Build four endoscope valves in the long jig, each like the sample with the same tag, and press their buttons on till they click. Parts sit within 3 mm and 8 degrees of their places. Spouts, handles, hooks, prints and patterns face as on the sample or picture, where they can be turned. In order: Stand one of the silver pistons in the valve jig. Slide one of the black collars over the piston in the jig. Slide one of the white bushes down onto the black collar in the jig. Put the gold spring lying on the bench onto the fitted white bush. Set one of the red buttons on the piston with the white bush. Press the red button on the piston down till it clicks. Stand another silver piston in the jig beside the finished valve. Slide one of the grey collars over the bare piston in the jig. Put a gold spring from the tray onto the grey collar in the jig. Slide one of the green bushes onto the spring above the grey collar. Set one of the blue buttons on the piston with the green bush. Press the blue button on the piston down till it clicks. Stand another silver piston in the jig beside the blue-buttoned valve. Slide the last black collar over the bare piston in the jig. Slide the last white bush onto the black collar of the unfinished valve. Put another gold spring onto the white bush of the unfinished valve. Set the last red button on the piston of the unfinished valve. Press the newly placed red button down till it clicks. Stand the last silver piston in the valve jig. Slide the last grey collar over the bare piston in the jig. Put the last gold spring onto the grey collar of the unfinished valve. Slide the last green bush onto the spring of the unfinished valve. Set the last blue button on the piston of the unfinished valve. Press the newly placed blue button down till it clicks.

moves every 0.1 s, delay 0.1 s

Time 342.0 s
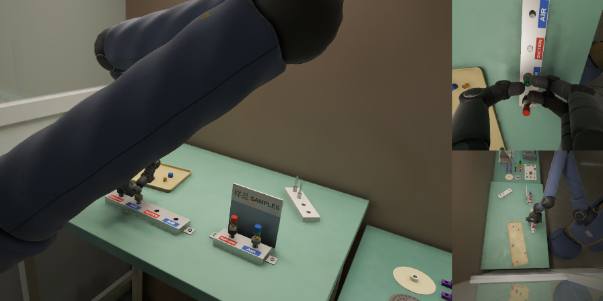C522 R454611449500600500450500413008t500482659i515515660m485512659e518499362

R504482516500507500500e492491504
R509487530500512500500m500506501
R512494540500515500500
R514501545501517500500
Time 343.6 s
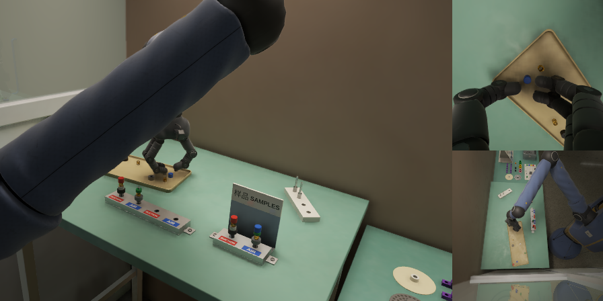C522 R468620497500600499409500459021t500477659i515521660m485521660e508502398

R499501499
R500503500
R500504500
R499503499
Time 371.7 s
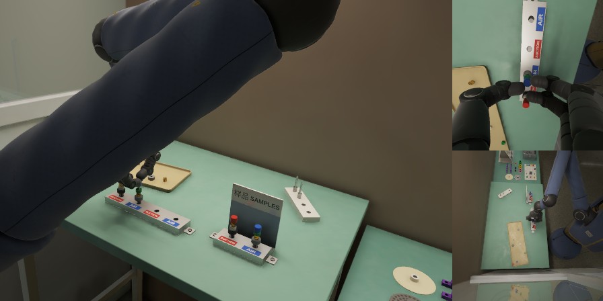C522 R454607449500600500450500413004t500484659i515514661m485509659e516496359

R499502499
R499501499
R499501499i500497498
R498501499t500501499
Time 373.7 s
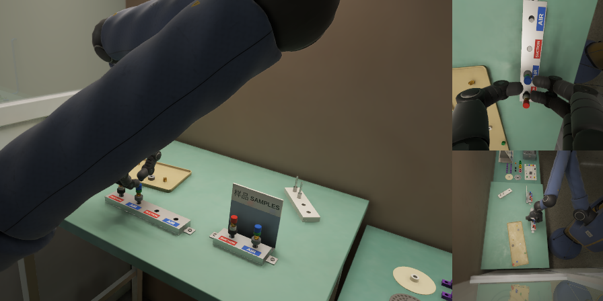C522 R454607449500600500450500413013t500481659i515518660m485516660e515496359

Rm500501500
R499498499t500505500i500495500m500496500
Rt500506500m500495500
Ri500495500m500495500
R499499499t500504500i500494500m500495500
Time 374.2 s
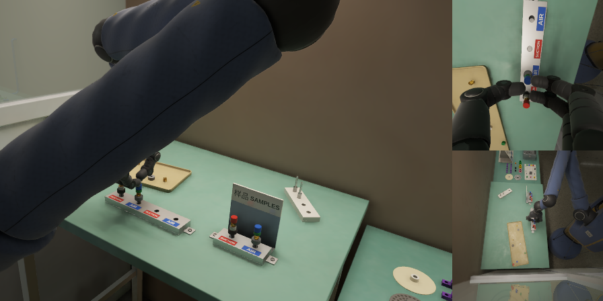C522 R454607449500600500450500413004t500486659i515513660m485513660e515496359

Rt500503500i500495500m500495500
Rt500503500i500494500m500495500
Rt500504500
Rt500504498i500496498m500497498
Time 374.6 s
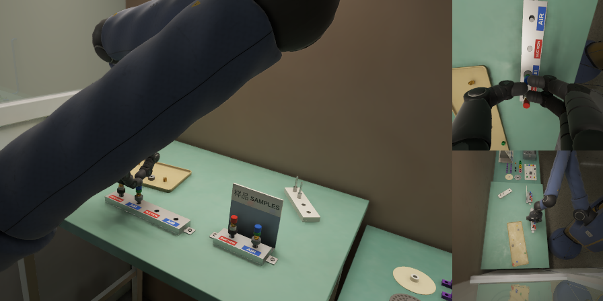C522 R454607449500600500450500413000t500490659i515507661m485507660e515496360

R499499499t500510494i500492495m500492495
Rt500514490i500488492m500488492
Rt500513491i500488493m500488493
R499499499t500506496i500494497m500494497
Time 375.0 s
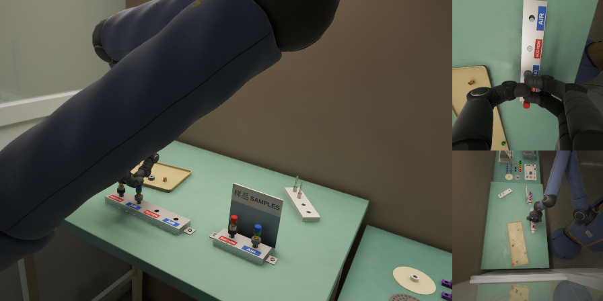C522 R454607449500600500450500413000t500495656i515503658m485504658e515496360

Rt500502499i500498499m500498500
Rt500499501i500501501m500501501
R499499499t500497501i500503501m500502501
Rt500497501m500502501
hold
Rt500499500
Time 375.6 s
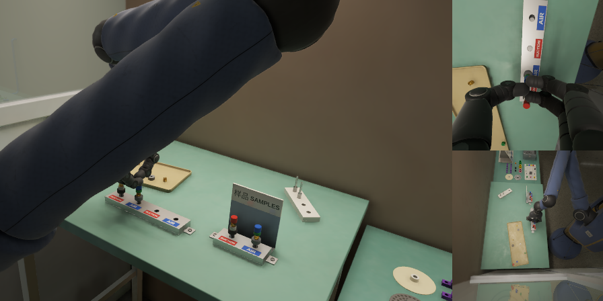C522 R454607449500600500450500413000t500491658i515507659m485506659e515496360

Rt500504498i500497498m500497498
R499500499t500511494i500491495m500492495
R499502498t500516489i500486492m500487492
R499503498t500511493i500490495m500491495
R500503499t500503498i500497499m500497499
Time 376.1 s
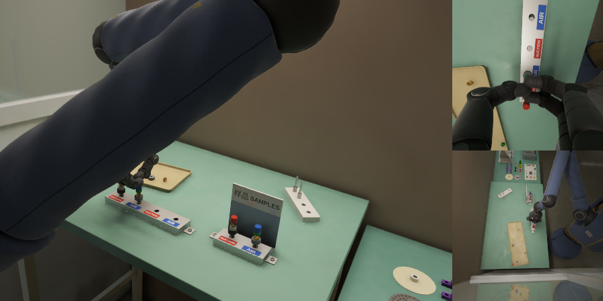C522 R454608449500600500450500413000t500495655i515503657m485503658e516496360

R500504499t500506496i500495497m500495497
R499506499t500509495i500493497m500492496
Rt500513492i500490495m500489493
Rt500513492i500489495
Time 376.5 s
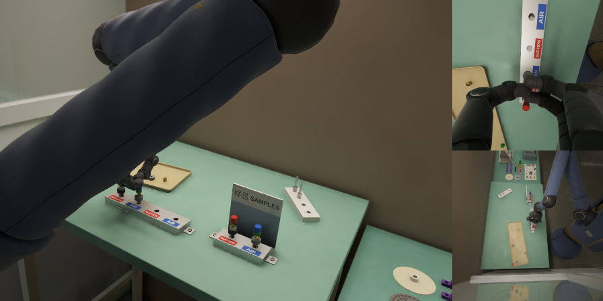C522 R454609449500600500450500413000t500495655i515503656m485503658e516496361

hold
Rt500512493i500490496m500490494
R500504499
hold
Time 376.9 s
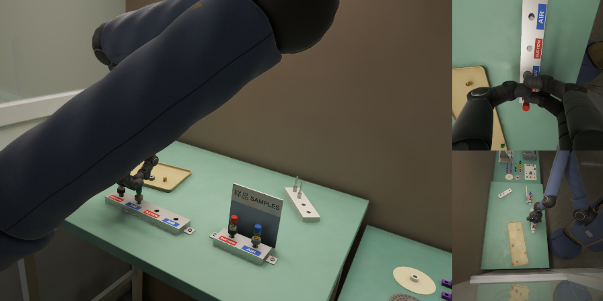C522 R454609449500600500450500413000t500495655i515503656m485503657e516496361

hold
R500506499
R500508499
R499510499
R499512499
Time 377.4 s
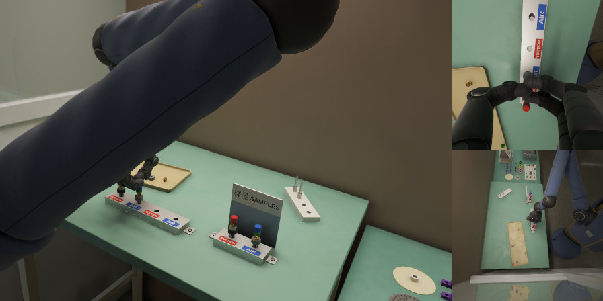C522 R454609449500600500450500413000t500496654i515503655m485503657e516497361

hold
hold
R500506499
R500501499
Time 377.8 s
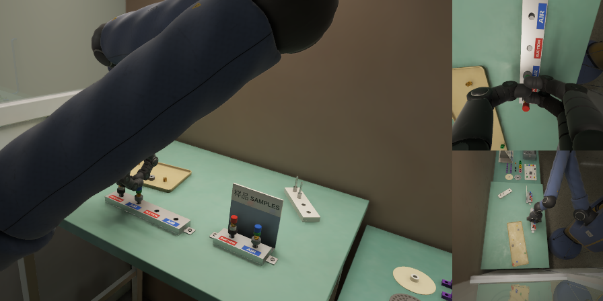C522 R454609449501600500450500413000t500496654i515503655m485503657e516496361

R500497499
R499494499
Rt500507496i500494498m500494497
Rt500504498i500496498m500496498
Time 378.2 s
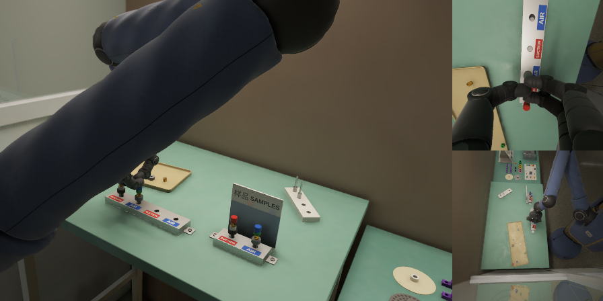C522 R454608449500600500450500413000t500496655i515503658m485503658e516496360

Rt500504498i500497498m500497498
R500498499t500504498i500497498m500497498
Ri500496498m500496498
Rt500505497m500495497
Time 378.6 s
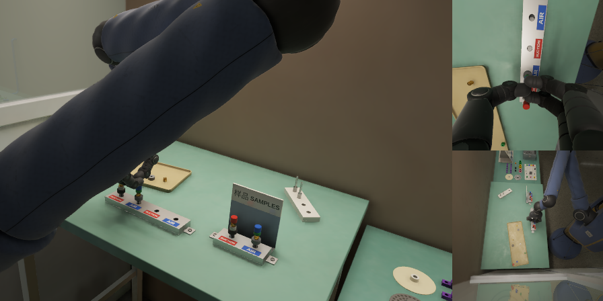C522 R454608449500600500450500413000t500495656i515504658m485504659e516496360

hold
Rt500503498i500498499m500497498
Rt500501499i500499499m500499499
Rt500499500i500501500m500500499
Rt500495500i500504500m500504500
R499498499t500489501i500511501m500510501
Rt500486503i500514502m500514502
Rt500489502
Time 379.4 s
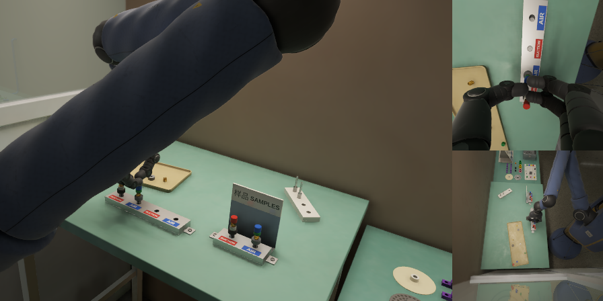C522 R454607449500600500450500413004t500485657i515513659m485512659e516496360

Rt500495501
Ri500502500m500502500
hold
hold
Rt500501500i500499500m500499500
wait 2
R499499498
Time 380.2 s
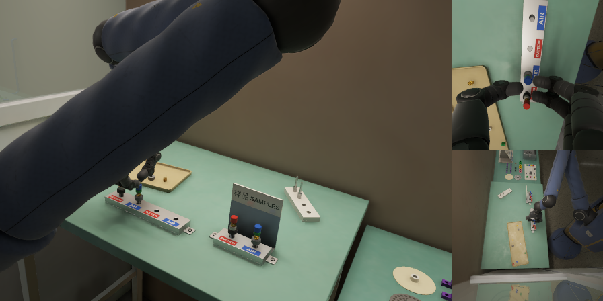C522 R454607449500600500450500413014t500481658i515518660m485518660e516496360

hold
R499500499
R499503499
R499505499
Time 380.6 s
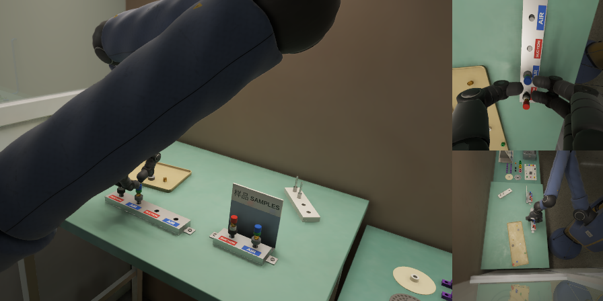C522 R454608449500600500450500413014t500481658i515518660m485518660e516497360

R500504500
R500502500
R499500499
hold
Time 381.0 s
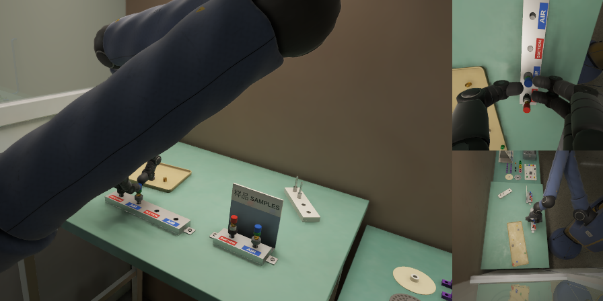C522 R454610449500600500450500413014t500481658i515518660m485518660e517497361

hold
Ri500499500m500499500
R499499499t500504500i500495500m500495500
hold
Rt500504500
R499498498t500500499i500500499m500500499
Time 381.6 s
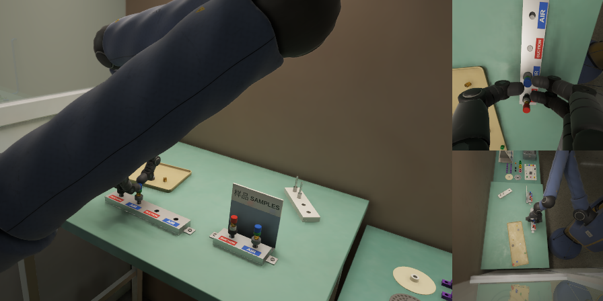C522 R454610449500600500450500413008t500484659i515515660m485514660e517497361

R499497498t500501499i500499499m500500499
R499495499t500503497i500497497m500498498
R499493499t500503498
R499492499t500504498i500495498m500497499
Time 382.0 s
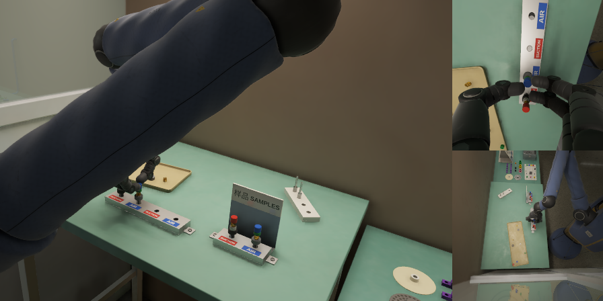C522 R454609449500600500450500413007t500484658i515515659m485513659e516497361

hold
hold
Rm500499500
hold
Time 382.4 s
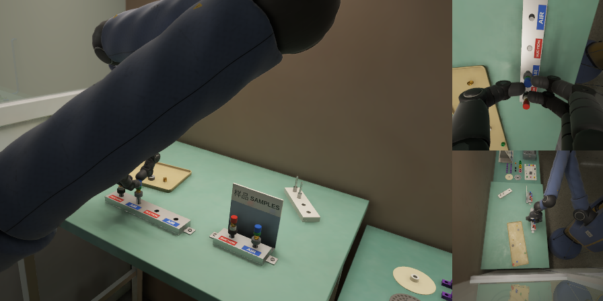C522 R454608449500600500450500413005t500484658i515515660m485510658e516496360

hold
R499501499
R499504499
R499505499
R500503499
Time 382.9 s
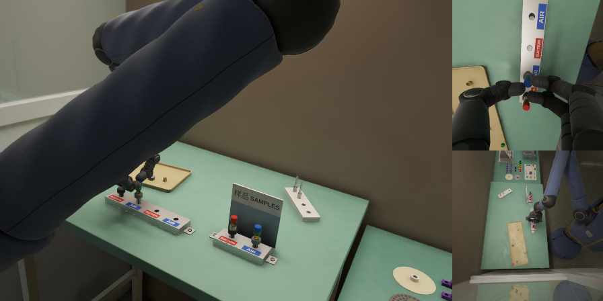C522 R454609449500600500450500413005t500484658i515515660m485510658e516497361

hold
R499499498
hold
hold
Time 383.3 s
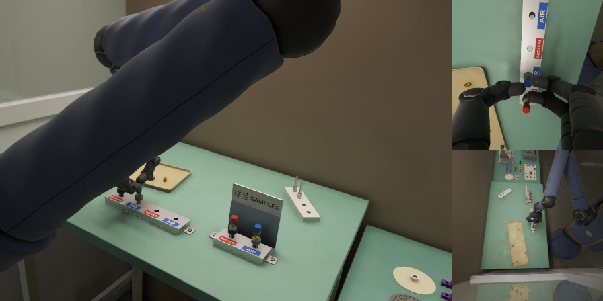C522 R454610449500600500450500413005t500484658i515515660m485510658e517497361

R499499499t500503499i500496499
Rt500501500i500499500
Rt500499500i500501500m500501500
R500496499t500497500i500502500m500502500
R501490500t500496500i500504500m500504500
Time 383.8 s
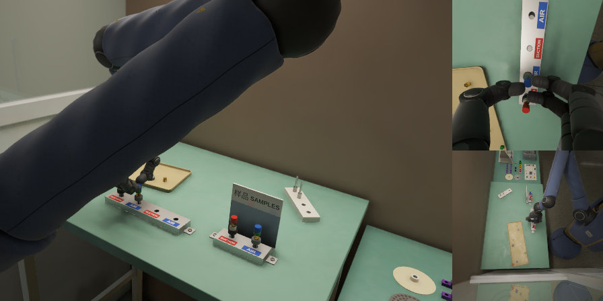C522 R454610449500600500450500413006t500484658i515515660m485510658e517497361

R505484500m500504500
R519484503500501500500i500502500m500505501
R533489506500502500500m500505501
R543494509500503500500e503503488
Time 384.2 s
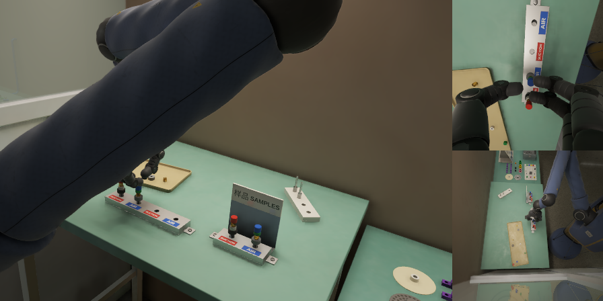C522 R460604451500600500449500414013t500481658i515519660m485515659e517497356

R547495510500503499500m500503501
R548496510500503499500
R548497509501503499500
R549497509501503498500
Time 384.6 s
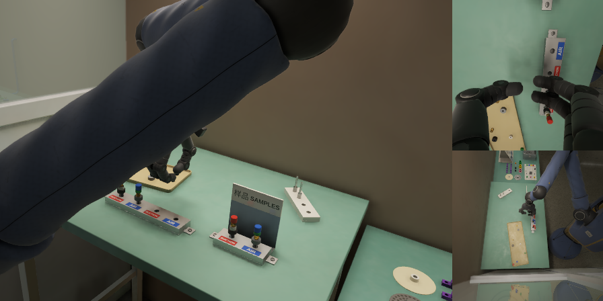C522 R481603456499600500446499416015t500480658i515519660m485518660e518498352

R549497510500503498500
R549498510500503499500
R549499510500503499500
R549499509500503498500e497496508
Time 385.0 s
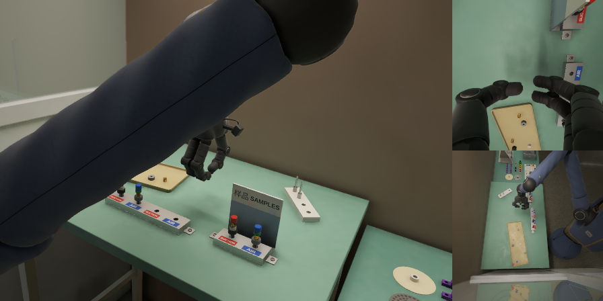C522 R503603461499600500442499419015t500480658i515519660m485518660e518498353

R549499510500503498500e486484512
R549499510501503498500e487486514
R548499510501503499500
R549500509501504499500
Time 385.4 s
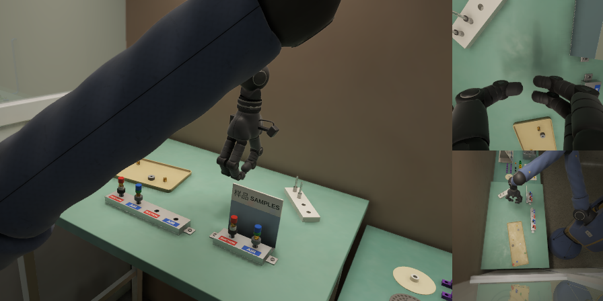C522 R524603467499600500438499421015t500480658i515519660m485518660e514494358

R550501509500504499500
R549501510500503499500
R547502510501503498500
R542503509501503498500
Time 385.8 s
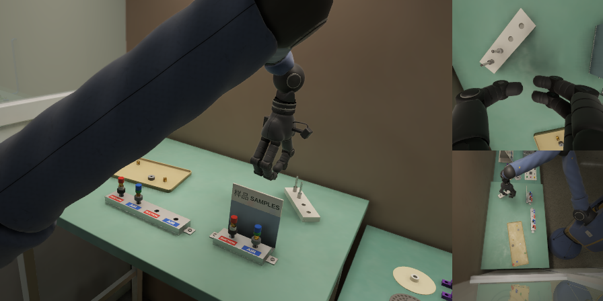C522 R547604472499600500434499425015t500480658i515519660m485518660e515496367

R536503507
R526505505500501499500
R516506503500501499500
R507503501
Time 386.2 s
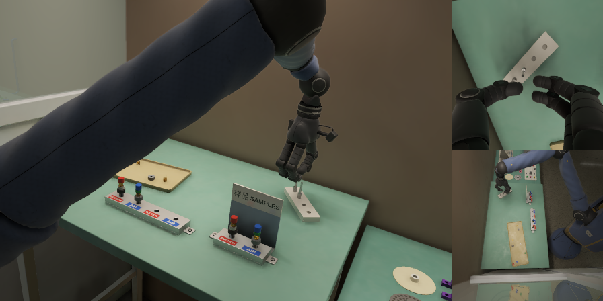C522 R561607475499600499432499427015t500480658i515519660m485518660e515499374

hold
hold
hold
R499502499
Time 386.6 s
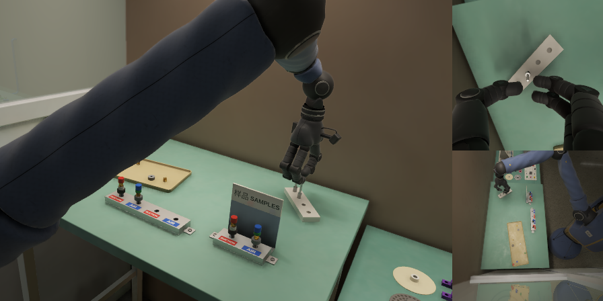C522 R562607476500600500432500427015t500480658i515519660m485518660e515499374

R499507499
R499512499
R499515499
R499517499
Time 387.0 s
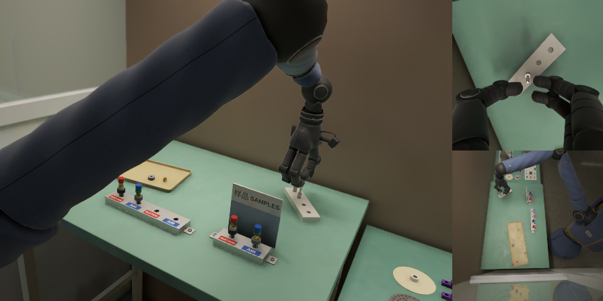C522 R562612476500600500432500427015t500480658i515519660m485518660e518502374

R499516499
R499513499
R498509499
R499505499
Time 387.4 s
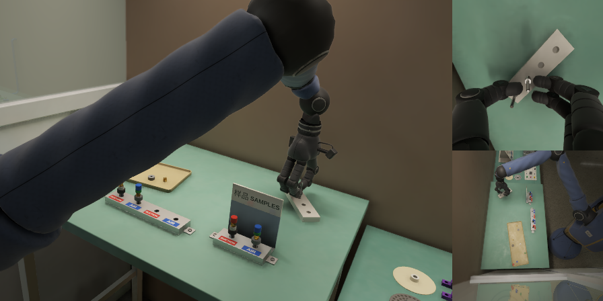C522 R562619476500600500432500427015t500480658i515519660m485518660e520505374

R499503498
hold
hold
hold
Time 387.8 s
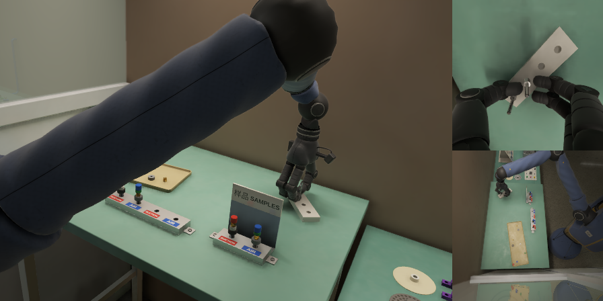C522 R562621476500600500432500427015t500480658i515519660m485518660e521506374

R500498499t500505501i500495500m500496501
hold
R500498499i500495500m500495500
Rt500504500i500495500m500494500
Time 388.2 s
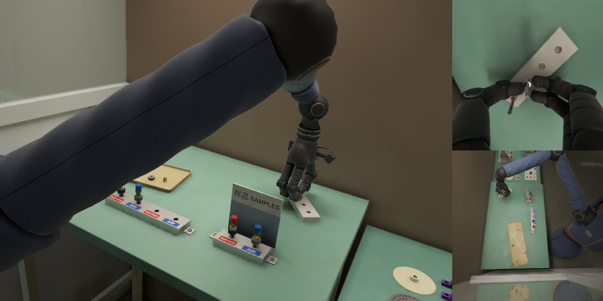C522 R562621476500600500432500427007t500485659i515514660m485515660e521506374

Rt500504500i500495500m500494500
Rt500499500i500499500m500495500
Rt500500499i500499499m500499499
Rt500502498i500497498m500500499
